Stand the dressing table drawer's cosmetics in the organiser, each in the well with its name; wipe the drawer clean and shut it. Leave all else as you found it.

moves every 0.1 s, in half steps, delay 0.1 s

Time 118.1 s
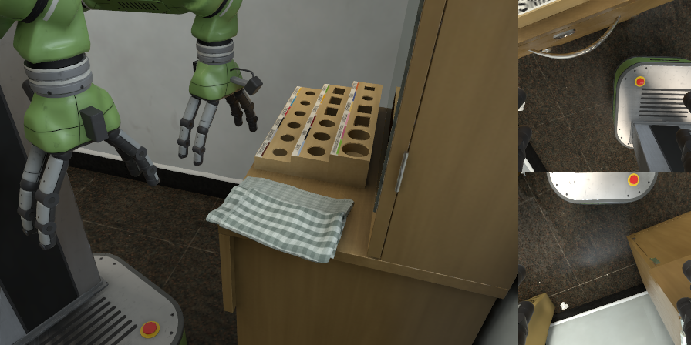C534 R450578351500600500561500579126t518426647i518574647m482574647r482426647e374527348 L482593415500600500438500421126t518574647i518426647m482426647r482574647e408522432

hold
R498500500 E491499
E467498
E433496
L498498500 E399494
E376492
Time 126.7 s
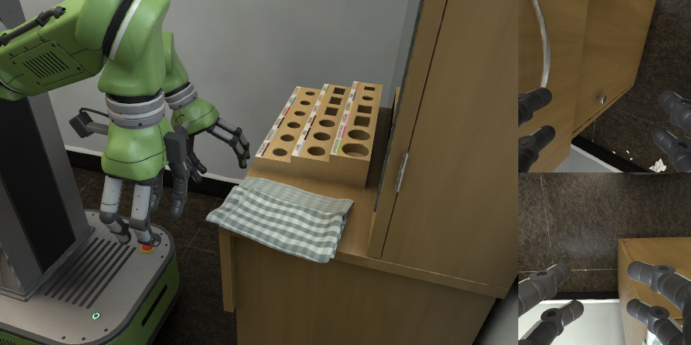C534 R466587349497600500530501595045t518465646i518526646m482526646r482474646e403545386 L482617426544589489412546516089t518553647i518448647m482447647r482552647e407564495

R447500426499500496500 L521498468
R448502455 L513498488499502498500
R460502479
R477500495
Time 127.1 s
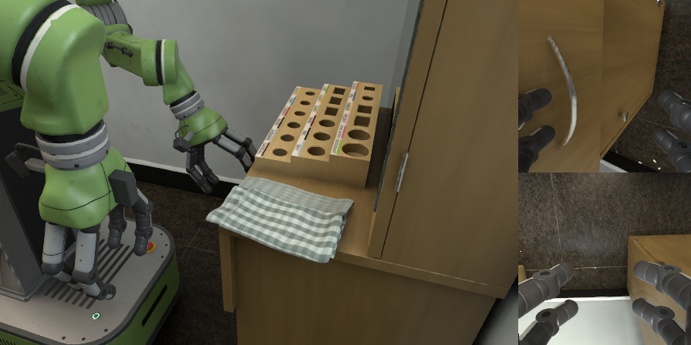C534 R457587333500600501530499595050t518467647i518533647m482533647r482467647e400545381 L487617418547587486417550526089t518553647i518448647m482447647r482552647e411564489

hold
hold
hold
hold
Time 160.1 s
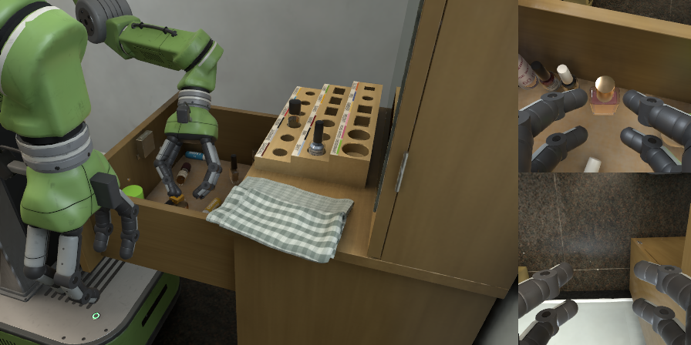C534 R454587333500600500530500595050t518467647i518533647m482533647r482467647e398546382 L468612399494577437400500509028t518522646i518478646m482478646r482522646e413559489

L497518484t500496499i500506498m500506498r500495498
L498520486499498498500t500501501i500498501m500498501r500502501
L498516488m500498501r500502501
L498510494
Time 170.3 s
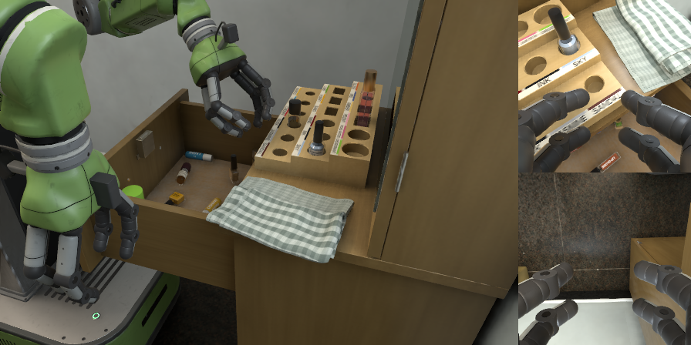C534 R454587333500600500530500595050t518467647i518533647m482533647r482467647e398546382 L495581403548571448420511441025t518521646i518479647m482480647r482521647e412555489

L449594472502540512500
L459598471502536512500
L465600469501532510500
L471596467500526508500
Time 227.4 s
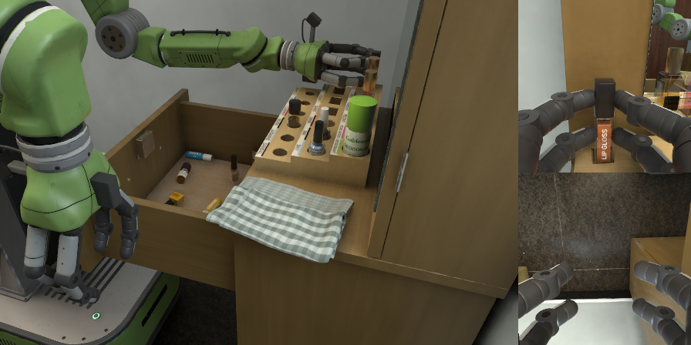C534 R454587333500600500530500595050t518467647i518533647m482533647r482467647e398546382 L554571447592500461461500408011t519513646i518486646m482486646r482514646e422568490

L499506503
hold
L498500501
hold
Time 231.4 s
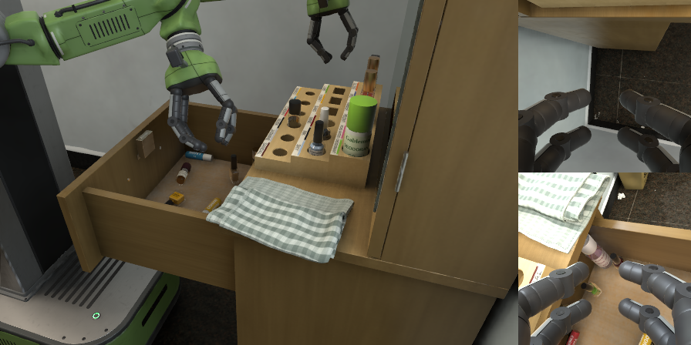C534 R480586403530573439405529488024t518480647i518520647m482520647r482480647e392545407 L544578487522595478409528529023t519520646i518481646m482481647r482520647e457543497

R509546549474440504500 L451510538522562495500
R517550534474440504500 L458508532520564496500
R526554521471442503500 L461510529520564498500
R538562507469444501500 L463510528519564500500
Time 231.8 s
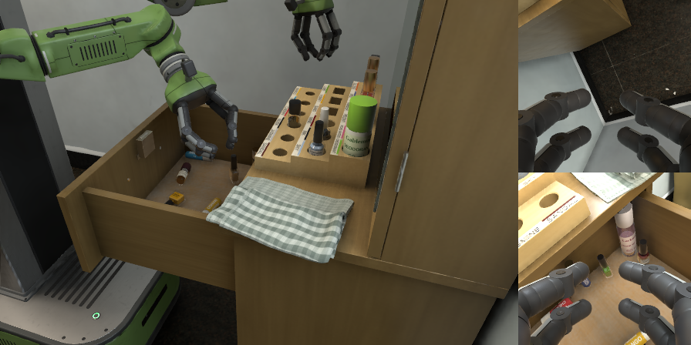C534 R484596412553562443419519445024t518480647i518520647m482520647r482480647e387549406 L534580495517597484433523570023t519520646i518481646m482481647r482520647e452546498

R553566494467446502500 L463510528519562500500
R564562482473456500500 L462510527518562503500
R570552476481470500500 L462510525516564505500
R562536476489484499500 L459510523514564506500
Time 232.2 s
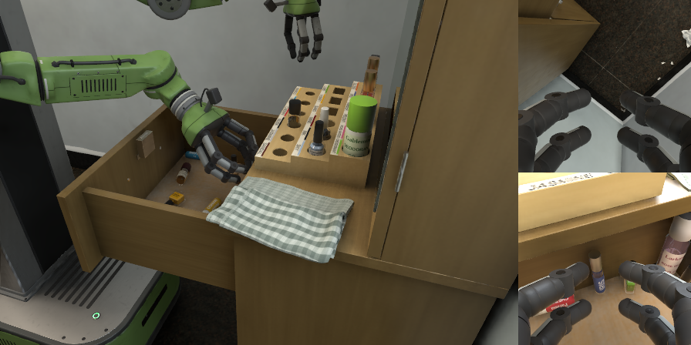C534 R498610411571551452444501417024t518480647i518520647m482520647r482480647e388555406 L525583502509599491477511597023t519520646i518481646m482481647r482520647e448548499

R545520482496492499500 L457510524514564506500e479498498
R523508486e515508502 L450510522513560507500e468492498
R508502491501500497500e504510499 L445508517511554507500e463492495
L446508509509540508500
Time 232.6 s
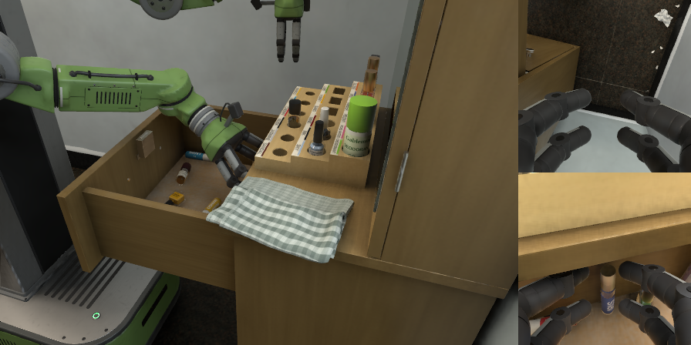C534 R504613409573550453447499415024t518480647i518520647m482520647r482480647e392556407 L517585507503600497515503599023t519520646i518481646m482481647r482520647e444548499

L456504501506524505500
L472504498
hold
R499498498
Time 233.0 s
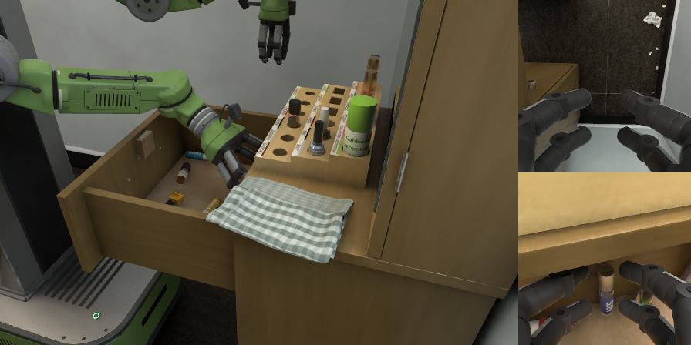C534 R504613409573549453446500416024t518480647i518520647m482520647r482480647e392557407 L509586508500600500530500595023t519520646i518481646m482481647r482520647e437549498

hold
hold
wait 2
R497498497 L495498497
hold
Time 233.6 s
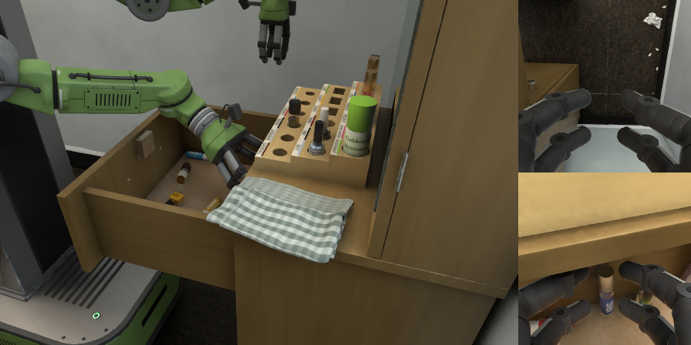C534 R504612409573549453446500416024t518480647i518520647m482520647r482480647e392557407 L510586508500600500529500596023t519520646i518481646m482481647r482520647e437549498

hold
Le500484500
hold
R499502498
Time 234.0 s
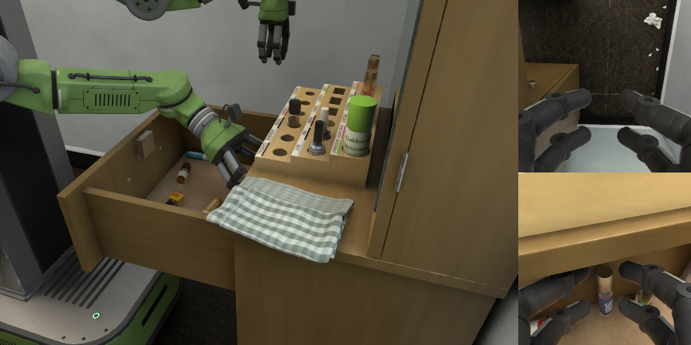C534 R504612408573549453446500416024t518480647i518520647m482520647r482480647e392557406 L509586507500600500529500596023t519520646i518481646m482481647r482520647e437548498

R503510497
R506516494
R510520493
R510522491
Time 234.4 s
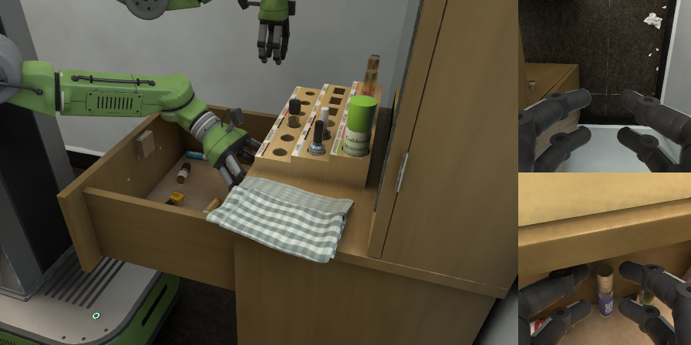C534 R505615408573549453446500416024t518480647i518520647m482520647r482480647e393557407 L509586507500600500529500596023t519520646i518481646m482481647r482520647e437548498

R510520493
R506516494
R503506497501500497500
hold
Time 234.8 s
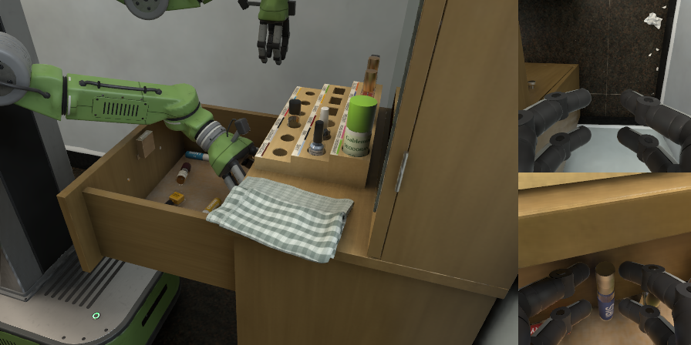C534 R507619406573549453446500416024t518480647i518520647m482520647r482480647e396558408 L509586507500600500529500596023t519520646i518481646m482481647r482520647e437548498

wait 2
Rt500504500i500496500m500496500r500504500
Rt500505500i500495500m500495500r500505500
Rt500505500i500494500m500494500r500506500
Rt500505500i500494500m500494500r500506500
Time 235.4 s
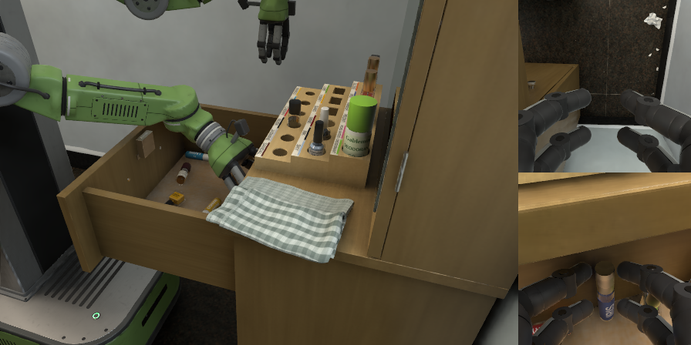C534 R507619406574549453446501416018t518483647i518517647m482517647r482483647e396558408 L509586507500600500529500596023t519520646i518481646m482481647r482520647e437548498

Rt500505500i500494500m500494500r500506500
Rt500500499i500499500m500494500r500506500
Ri500500499m500494500r500506500
Rm500494500r500506500
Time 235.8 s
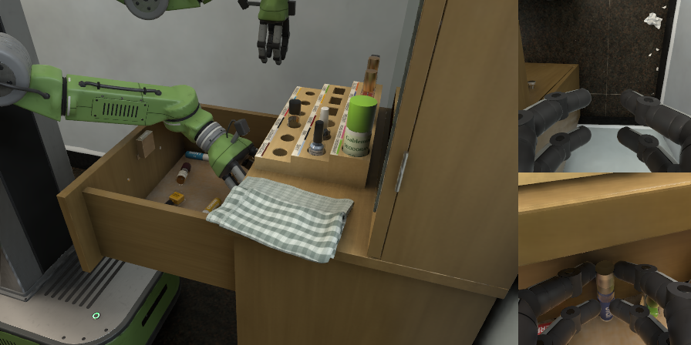C534 R507619406574549453446501416014t518485647i518515648m482510647r482490647e396558408 L509586507500600500529500596023t519520646i518481646m482481647r482520647e437548498

Rt500503499i500494498m500497498r500503498
Rt500511496i500483493m500488493r500512493
Rt500518493i500474488m500479487r500521487
Rt500520491i500471485m500476485r500524485
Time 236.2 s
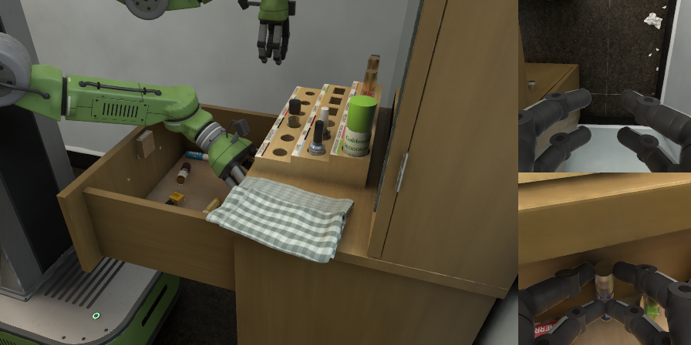C534 R507619406574549453446500416012t518486646i518513647m482506646r482494646e396558408 L509586507500600500529500596023t519520646i518481646m482481647r482520647e437548498

Ri500472486
Rm500477487
Ri500473486r500523487
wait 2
R487484506
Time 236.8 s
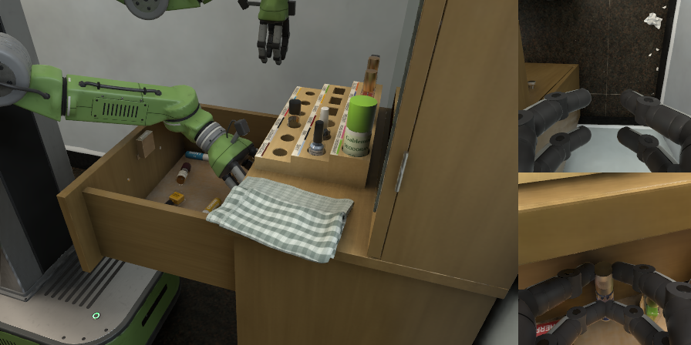C534 R507619406574549453446500416010t518487646i518512646m482505645r482495645e396558408 L509586507500600500529500596023t519520646i518481646m482481647r482520647e437548498

R474466517
R455448535501500502500
R442436550501500504500 L497496499
R443424558502500508500
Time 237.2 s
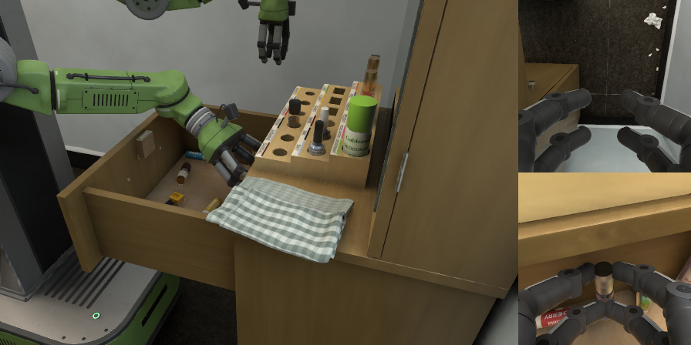C534 R501611411573550454446500416009t518487646i518512646m482505645r482495645e391557406 L509586507500600500529500596023t519520646i518481646m482481647r482520647e437548498

R457416562504500511500
R480408563507500515500
R498404561507500517500
R518402557508502518500
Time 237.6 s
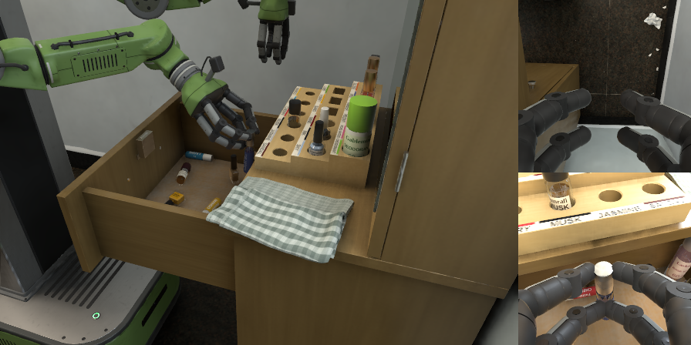C534 R494592425568558457447499415009t518487646i518512646m482505645r482495645e389550408 L509586507500600500529500596023t519520646i518481646m482481647r482520647e437548498

R533404552509502520500
R550404547509500522500
R561408540509500520500
R574418529506500513500
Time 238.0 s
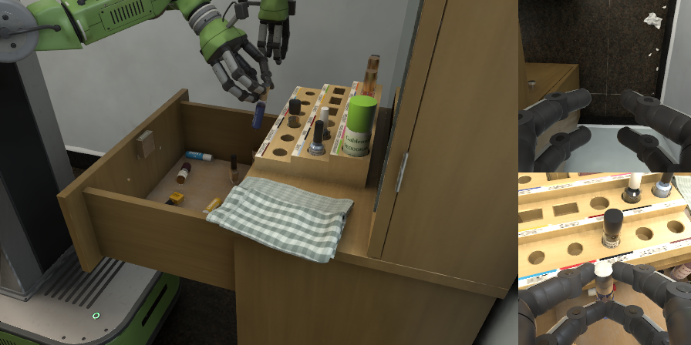C534 R502575435560569459447496415009t518487646i518512646m482505645r482495645e399543415 L509586507500600500529500596023t519520646i518481646m482481647r482520647e437548498

R584430520
R593442509498500492500
R599452500494500481500
R601462495489500472500
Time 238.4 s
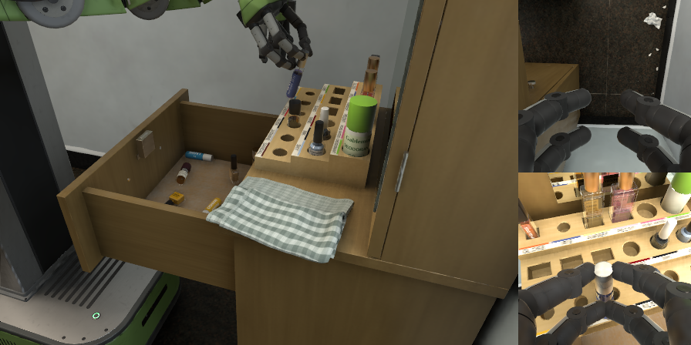C534 R520562438559569459447495416009t518487646i518512646m482505645r482495645e416532424 L509586507500600500529500596023t519520646i518481646m482481647r482520647e437548498

R601470495488498468500
R597486495489498472500
R590500493493498477500
R569510493495498485500
